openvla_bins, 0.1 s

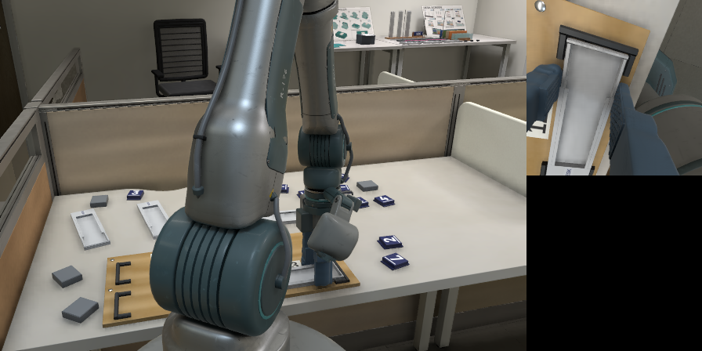R 109 188 887, 3 96 27, 25 25 -93, 53. Base. Camera 532, 0 -93 -38

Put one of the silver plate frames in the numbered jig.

128 128 128 128 128 128 193 128 128 128
